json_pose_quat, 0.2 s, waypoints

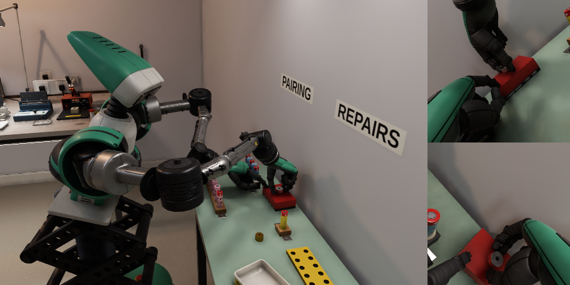R 626 -93 850, -1 -2 -100, 92 40 -1, 30, tips 15 24 125, 24 70 125, 6 70 126, -10 41 61, -21 39 56. L 533 -42 815, 41 -3 -91, -91 3 -41, 0, tips 33 -78 95, 29 -110 121, 5 -40 64, -10 -38 59, -22 -38 54. Base. Camera 368 -998 1402, 5 92 -39, 100 -5 -1
{"right": {"position": [0.626, -0.093, 0.850], "rotation": [0.003, 0.548, 0.836, -0.010], "gripper": 0.030, "thumb": [0.015, 0.024, 0.125], "index": [0.024, 0.070, 0.125], "middle": [0.006, 0.070, 0.126], "ring": [-0.010, 0.041, 0.061], "little": [-0.021, 0.039, 0.056]}, "left": {"position": [0.533, -0.042, 0.815], "rotation": [0.140, -0.679, 0.704, -0.155], "gripper": 0.000, "thumb": [0.033, -0.078, 0.095], "index": [0.029, -0.110, 0.121], "middle": [0.005, -0.040, 0.064], "ring": [-0.010, -0.038, 0.059], "little": [-0.022, -0.038, 0.054]}, "base": [0.000, 0.000, 0.000]}

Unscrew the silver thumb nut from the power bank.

{"right": {"position": [0.628, -0.093, 0.850], "rotation": [0.007, 0.719, 0.695, -0.010], "index": [0.024, 0.069, 0.125], "middle": [0.007, 0.070, 0.126], "ring": [-0.010, 0.040, 0.065], "little": [-0.021, 0.039, 0.058]}, "left": {"position": [0.533, -0.041, 0.808], "rotation": [0.133, -0.680, 0.707, -0.142], "index": [0.028, -0.100, 0.125], "middle": [0.005, -0.041, 0.064], "ring": [-0.010, -0.037, 0.059]}}
